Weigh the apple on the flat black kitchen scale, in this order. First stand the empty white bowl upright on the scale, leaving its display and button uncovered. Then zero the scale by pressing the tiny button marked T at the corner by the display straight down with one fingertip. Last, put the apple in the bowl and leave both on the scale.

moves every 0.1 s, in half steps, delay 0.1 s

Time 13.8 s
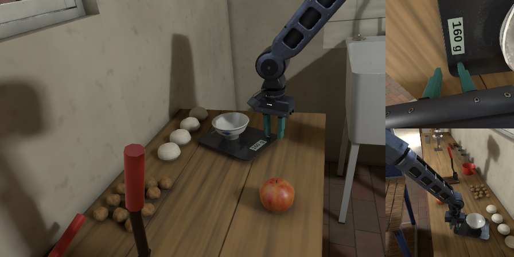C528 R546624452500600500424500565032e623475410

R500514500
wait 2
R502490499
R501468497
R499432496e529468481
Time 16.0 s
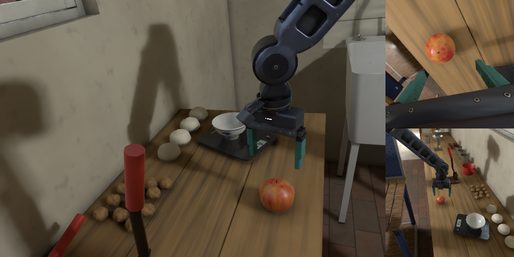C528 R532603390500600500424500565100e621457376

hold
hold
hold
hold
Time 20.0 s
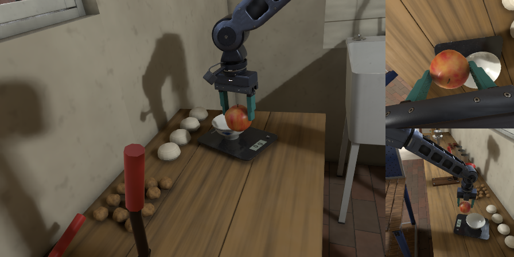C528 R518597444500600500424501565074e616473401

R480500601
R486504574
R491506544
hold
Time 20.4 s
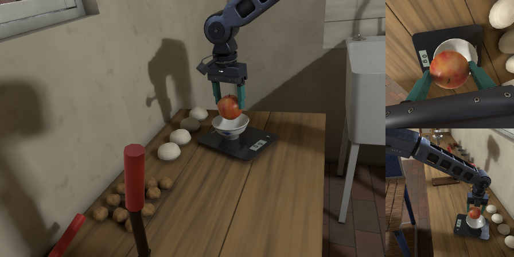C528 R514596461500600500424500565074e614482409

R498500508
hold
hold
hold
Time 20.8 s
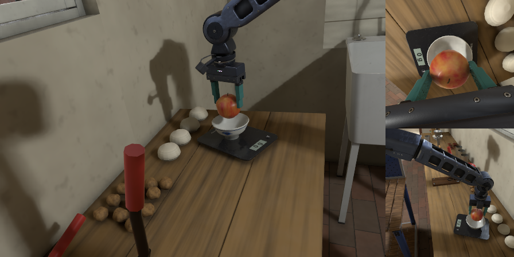C528 R514597464500600500424500565074e613483411

R500512500
R500526500
R499546498
R501558497
R499556498
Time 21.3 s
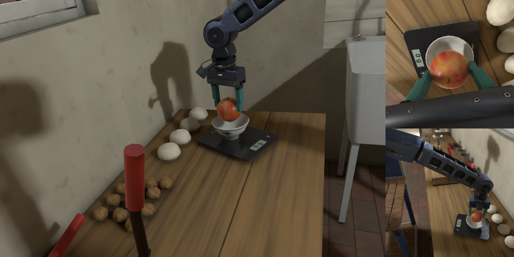C528 R514601464500600500424500565074e612485411

R500548500
R500536500
R500530500
R502520499
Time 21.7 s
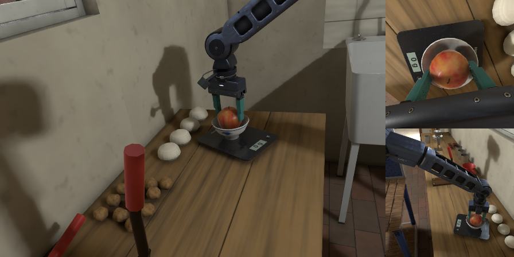C528 R514609464500600500424500565074e610488413

hold
hold
hold
hold
R500500500500500500510
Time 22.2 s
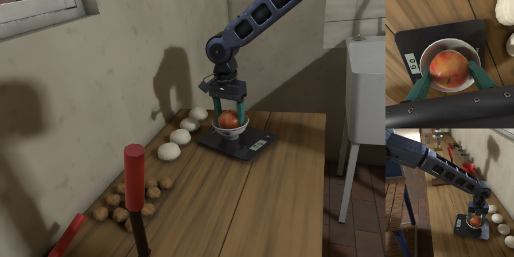C528 R514611463500600500424500565074e610489413

R500500500500500500505
hold
hold
hold
hold
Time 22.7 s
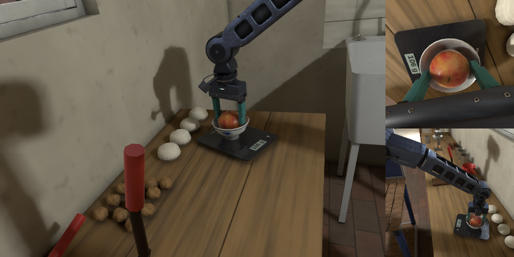C528 R514611463500600500424500565079e610489413

R500496500
R500484500
R500464500
R500436500
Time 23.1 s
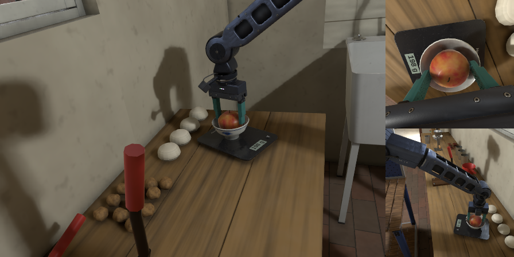C528 R514610463500600500424500565079e610489413

R503410498500500500531
R512390490
R523380480
R536386472e554428465
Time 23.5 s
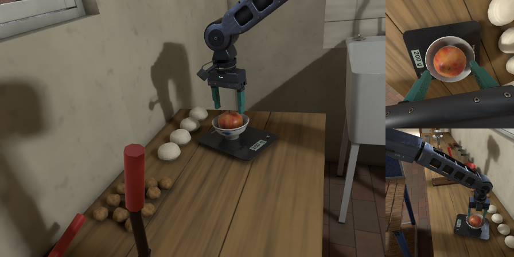C528 R514599463500600500424500565079e613484410

R545400466
R541424468
R535446473
R522468483
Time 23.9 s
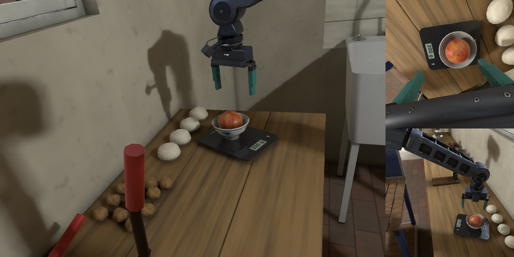C528 R520583459500600500424500565110e621473405

hold
hold
hold
hold
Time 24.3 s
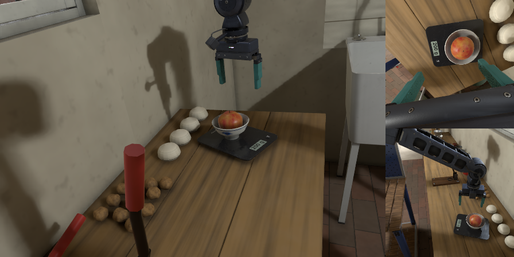C528 R523579457500600500424500565110e623469403

hold
hold
hold
hold
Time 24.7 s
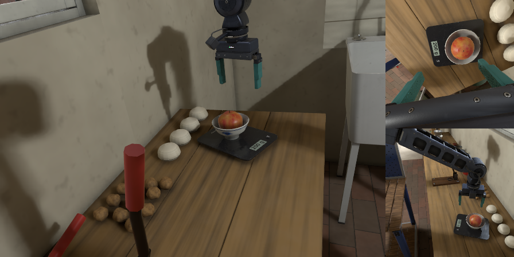C528 R523579457500600500424500565110e623469403

hold
hold
hold
hold
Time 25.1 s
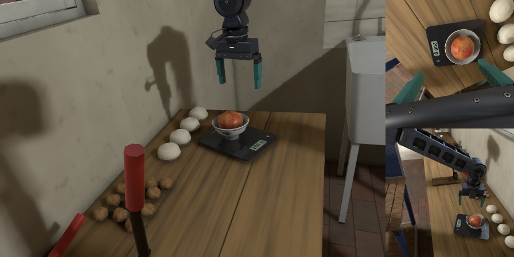C528 R523579457500600500424500565110e623469403

done
